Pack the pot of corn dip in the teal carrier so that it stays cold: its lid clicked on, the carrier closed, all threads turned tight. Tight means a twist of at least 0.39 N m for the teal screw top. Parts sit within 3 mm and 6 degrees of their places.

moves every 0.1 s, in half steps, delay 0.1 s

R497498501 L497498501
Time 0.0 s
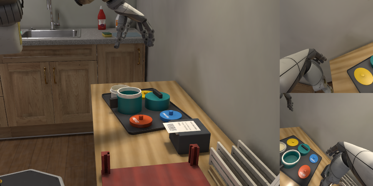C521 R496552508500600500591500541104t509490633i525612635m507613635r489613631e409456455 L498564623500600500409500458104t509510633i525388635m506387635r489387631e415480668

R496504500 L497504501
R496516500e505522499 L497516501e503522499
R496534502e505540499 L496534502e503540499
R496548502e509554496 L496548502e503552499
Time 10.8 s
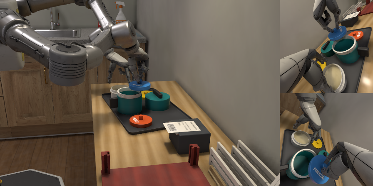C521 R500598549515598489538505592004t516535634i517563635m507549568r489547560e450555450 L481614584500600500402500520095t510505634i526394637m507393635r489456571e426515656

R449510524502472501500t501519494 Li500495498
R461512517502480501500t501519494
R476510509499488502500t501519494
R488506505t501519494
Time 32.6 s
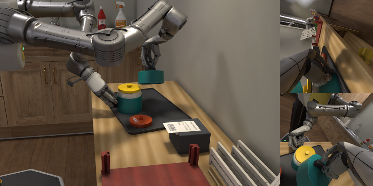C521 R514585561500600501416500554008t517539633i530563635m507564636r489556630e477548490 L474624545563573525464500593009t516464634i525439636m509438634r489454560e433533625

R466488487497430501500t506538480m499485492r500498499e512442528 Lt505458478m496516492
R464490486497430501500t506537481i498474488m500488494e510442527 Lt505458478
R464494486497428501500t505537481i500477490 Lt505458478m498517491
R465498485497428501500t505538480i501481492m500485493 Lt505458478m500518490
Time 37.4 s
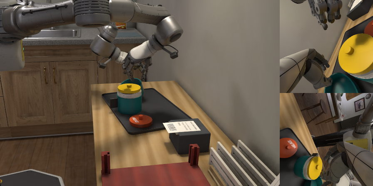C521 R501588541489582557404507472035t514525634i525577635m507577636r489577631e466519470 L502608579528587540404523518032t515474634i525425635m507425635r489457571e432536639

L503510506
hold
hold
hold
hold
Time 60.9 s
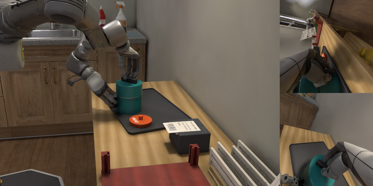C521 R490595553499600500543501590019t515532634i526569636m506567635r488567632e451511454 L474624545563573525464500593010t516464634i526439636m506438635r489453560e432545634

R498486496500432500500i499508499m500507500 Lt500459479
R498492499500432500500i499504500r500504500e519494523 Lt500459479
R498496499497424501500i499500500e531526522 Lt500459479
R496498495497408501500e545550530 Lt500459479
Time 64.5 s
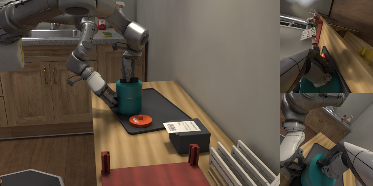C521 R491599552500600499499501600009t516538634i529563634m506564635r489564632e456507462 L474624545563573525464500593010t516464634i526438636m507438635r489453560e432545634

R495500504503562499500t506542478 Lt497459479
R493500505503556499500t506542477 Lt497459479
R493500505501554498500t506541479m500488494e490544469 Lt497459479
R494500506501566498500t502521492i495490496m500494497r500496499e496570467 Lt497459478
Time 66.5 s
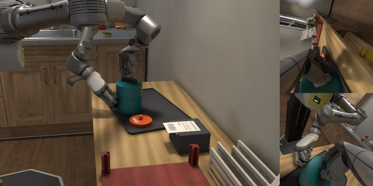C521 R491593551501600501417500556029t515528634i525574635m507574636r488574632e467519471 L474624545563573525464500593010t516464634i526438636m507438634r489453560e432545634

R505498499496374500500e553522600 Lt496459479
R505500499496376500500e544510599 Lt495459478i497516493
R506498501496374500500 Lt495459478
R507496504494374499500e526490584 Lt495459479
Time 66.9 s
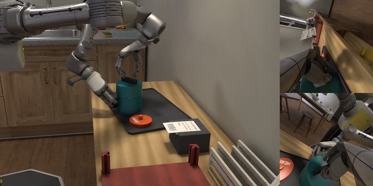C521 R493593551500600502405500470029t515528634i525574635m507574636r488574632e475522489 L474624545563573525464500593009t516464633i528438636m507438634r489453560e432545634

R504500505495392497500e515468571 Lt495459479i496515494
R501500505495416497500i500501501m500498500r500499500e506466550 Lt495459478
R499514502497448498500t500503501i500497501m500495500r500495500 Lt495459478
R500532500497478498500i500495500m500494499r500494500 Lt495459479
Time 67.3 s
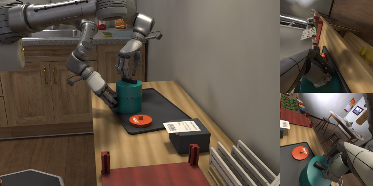C521 R494596551499600501441500419026t515529634i525572636m507570636r488571632e477517499 L474624545563573525464500593009t516464633i528438636m507438634r489453560e432546634

R498532499t501504500i500493499m500494499r500494500 Lt495459479m498522487
R497516501t501506500i500494500m500495500r500494500 Lt495459479
Ri500495500m500496500r500494500 Lt495459478
Rt501505500i500495500m500501500r500494500 Lt495459479
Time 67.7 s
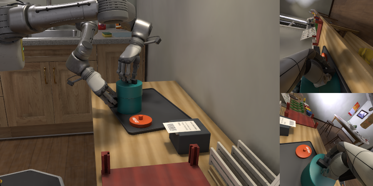C521 R494599551500600500441500419015t516535635i525566636m507565636r488565632e478520499 L474624545563573525464500593009t516464633i528438636m508438634r489453560e432545634

Rt501505500i500499500r500499499 Lt495459479
R497498501500516500500t501511497i499494498m500496499r500497499 Lt495459479
R498498499500542500500t503527489i497484494m499490497r500494498 Lt495459478
R495498497501574498500t505540479i496476489m499486494r500492497e496496484 Lt496459479
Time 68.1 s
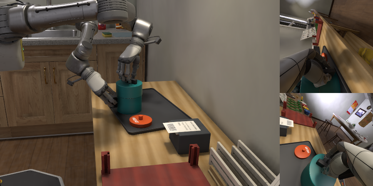C521 R493599551500600500427500432010t516538634i525564635m506564635r488564632e478520498 L474624545563573525464500593009t516464633i528439636m508438634r489453560e432546634

R491498495501602498500t505541477i496476489r500490496 Lt496459479
R490498497500618500500t505541478i496475489m500486494 Lt496459478
R489498498502624501500t505542477i495476489r501492497e477496431 Lt496459478
R488498500502624501500t505542478i494477490m499487495e469488422 Lt496459478
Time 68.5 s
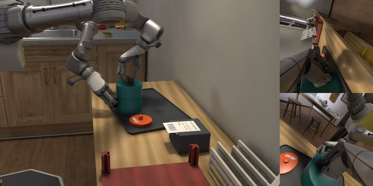C521 R492599551500600499400500497009t516537634i525563635m507563635r488563632e474519488 L474624545563573525464500593010t516464633i528439635m508438634r489453560e432545634

R489498503500626500500t505542477i496477489e461486415 Lt496459479
R489498503500626500500t505542477e453482413 Lt496459479
R491498504503624499500t506543477i492480490m499488494e444474413 Lt496459479
R493498505503616499500t506544477e444472424 Lt496459479
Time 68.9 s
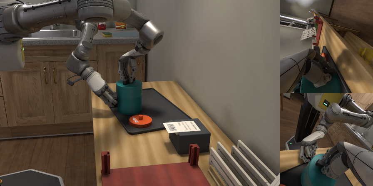C521 R491600552500600499443501582009t516536634i530560635m507563635r489564632e465514471 L474624545563573525464500593010t516464633i528439635m508438634r489453560e432546634

R494500503501608498500t506544477e449470441 Lt496459479
R495500504501598498500t506544477 Lt496459479
R495498504503580499500t506544477e469466478 Lt496459479
R495498504503564499500t506544476 Lt496459479
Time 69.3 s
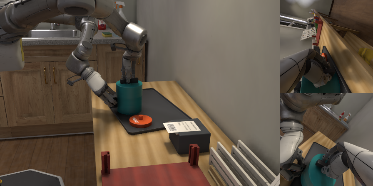C521 R491600552499600499503501600009t516536634i530560635m507563635r489564632e456507462 L474624545563573525464500593010t516464633i528439635m508438634r489453560e432546634

R495498504503556499500t507544477i492480490 Lt496459479
R493498505503554499500t507544477e486530471 Lt496459479
R492500507503560499500t507544477i493479490e490562462 Lt496459479
R494498506501572498500t507544476e496566467 Lt496459479
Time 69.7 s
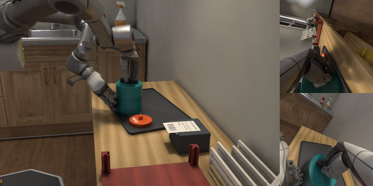C521 R491600553499600499543501590010t516536634i520562635m507563635r489564632e453510456 L474624545563573525464500593010t516464634i528439635m508439634r489453560e432545634

R496498507501576498500t507544477e507550488 Lt496459478
R499498509504574498500t507544477i503480491e516536505 Lt496458479i496513495
R499498509504568498500t507544477e522526515 Lt497458478
R499498506502556497500t506544476e523518520 Lt497458478m497520488
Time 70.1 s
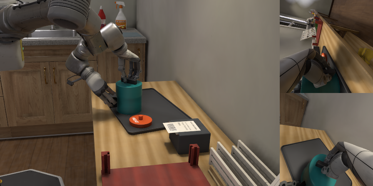C521 R491600553499600500577501564010t516535635i525560634m507563635r490567632e455518456 L474623546563573525464500593010t516465634i527440635m508439634r489453560e432545634

R499498506501542498500t507545476i497483492r499488495 Lt497457478
Rt507545476 Lt497457478
Rt507545476i497485493 Lt497457479
Rt507545476r499488495 Lt497457479
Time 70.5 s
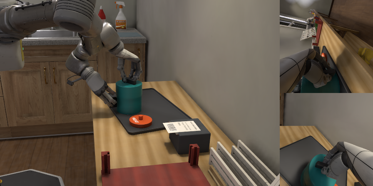C521 R491600554500600500586500550010t516535635i525559634m507563635r490567632e457519458 L474623546563573525464500593010t516466634i527440635m508440634r489453560e432545634

Rt507545476 Lt497457478
R497498505500500500500t504529489i498491496m499492497r499493498 Lt497472490i498507498m498512494
R496494507500488500500t500505499i499498500m500499500r500499500 L499498497t499495499i500501500m500502499
R495486504500482500500t500499500i499501500m500501500r500501500 Lt500501500i500499500m500499500
R495468501 L497498498
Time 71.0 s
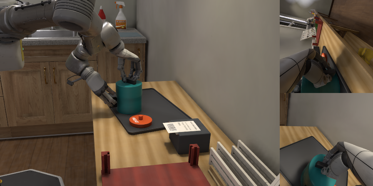C521 R491599554499600500582501557014t515533635i524560635m507564636r489568632e456518457 L474624545563573525464500593013t515468634i527439636m508439634r489453560e432545634

R495446493501496498500t500500499i500501499m500501499r500502500 L489492498i500499500m500499500
R493428473501496498500m500501500 L473482494t500500499i500499500m500499500
R491424456500496500500t500497500i500505501m500504500r500503500 L456472488t500503499i500496499m500496499e501494494
R488432449500496500500t499495500i500509501m500507500r500505499 L434460487t499506500i499490499m500491500r500502504e501490494
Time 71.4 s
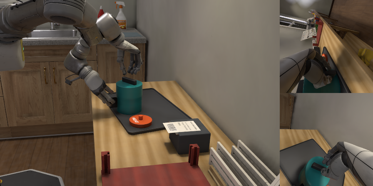C521 R490584548500600500580500560018t515531634i524564635m507567635r489571632e447512450 L468620544563573525464500593018t515470633i527436635m508435633r489453561e433544633

R491446456500496500500t499493500i500512501m499510500r500508499 L426456497t499507500i499487500m499489501r500503507
R495462469499496502500t499492499i501513500m499511500r499509499 L431462516t499508501i499487501m499488502r500503507
R497478482t499491499i501513500m500511500r499510500e478484490 L443474527t499508501i499489501m499489501r500501506
Rt499492500i500510500m500508500r500508500 L462484526t499507500i499492500m499491500r500500504
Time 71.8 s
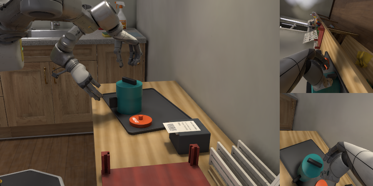C521 R489578542500600500578500562043t514521634i525580635m507581635r488582631e438508445 L455613546564573524464500593044t514480634i526420636m507420635r489457569e433541635

R498496499500500500500r500504500 L476490518t499504500i500495500
R497500501 Lm500498500
L495498501i500499500r500500501
hold
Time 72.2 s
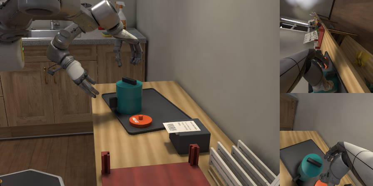C521 R490578541499600501578500562050t513518634i525584635m506584635r489585631e437508444 L453612548563573525464500593050t513483634i526416635m507416635r489456571e433540636

hold
hold
hold
hold
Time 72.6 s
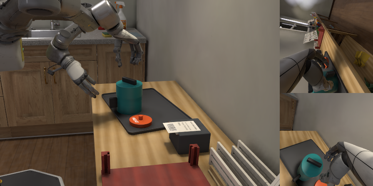C521 R490578542499600501578500562050t513518634i525584635m506584635r489585631e438508445 L453612548563573525464500593050t513483634i526416635m507416635r489456571e433540636

hold
hold
hold
hold
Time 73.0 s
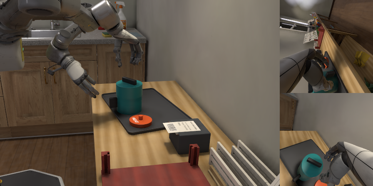C521 R490578542499600501578500562050t513518634i525584635m506584635r489585631e438508444 L453612548563573525464500593050t513483634i526416635m507416635r489456571e433540636

hold
hold
hold
hold
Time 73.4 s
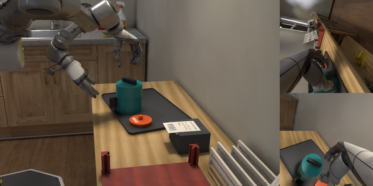C521 R490578542499600501578500562050t513518634i525584635m506584635r489585631e438508445 L453612548563573525464500593050t513483634i526416635m507416635r489456571e433540636

done
